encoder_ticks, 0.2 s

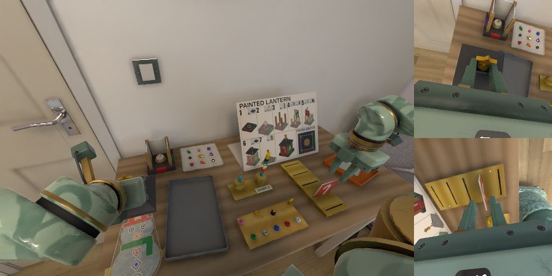R joints 84 124 -85 120 -114 93 -107, 225 -565 129, -1 0 -100, -97 25 1, 26. L joints 121 17 -107 130 79 -92 134, 461 -4 199, 67 -20 -71, -29 -96 0, 24. Torso joints 253. Base. Head -32 38. Camera 176 -46 520, 67 -42 -62, -53 -85 0
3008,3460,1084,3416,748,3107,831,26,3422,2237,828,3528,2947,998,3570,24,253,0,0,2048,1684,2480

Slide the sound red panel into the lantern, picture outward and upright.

3011,3455,1058,3417,743,3081,848,26,3423,2236,829,3528,2948,998,3571,0,253,0,0,2048,1683,2480
